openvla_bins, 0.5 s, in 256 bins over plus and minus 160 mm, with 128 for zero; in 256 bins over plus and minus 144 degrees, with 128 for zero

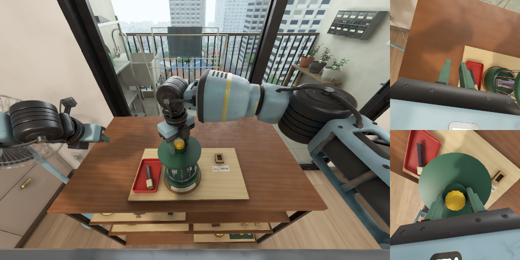R -57 60 498, 0 75 66, 72 -46 52, 51. L -333 33 494, 0 24 97, 100 0 0, 20. Base. Camera 588, 0 -75 -67

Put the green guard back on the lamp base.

128 133 132 128 128 128 96 128 128 128 128 128 128 47 128 128 128
